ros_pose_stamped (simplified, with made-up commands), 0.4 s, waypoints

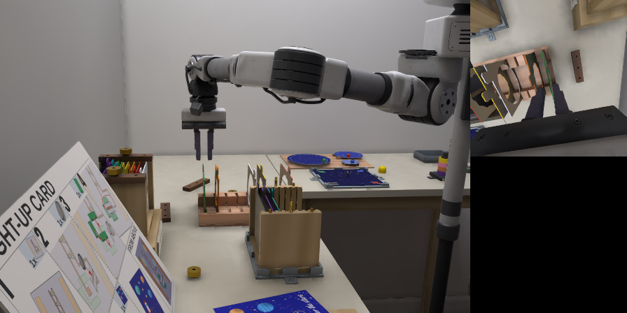R 762 -36 167, -1 0 -100, 96 28 -1, 18. Base. Camera 455 1110 454, 19 -95 -24, -98 -19 1
pose: {position: {x: 0.7622, y: -0.0359, z: 0.1668}, orientation: {x: -0.598, y: -0.801, z: 0.002, w: 0.002}}
gripper: {position: 0.0183}
base: {forward: 0.0000, left: 0.0000, turn_left: 0.000}

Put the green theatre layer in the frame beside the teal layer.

pose: {position: {x: 0.7626, y: -0.0362, z: 0.1357}, orientation: {x: -0.598, y: -0.801, z: 0.000, w: 0.000}}
base: {forward: -0.0001, left: 0.0001, turn_left: 0.000}
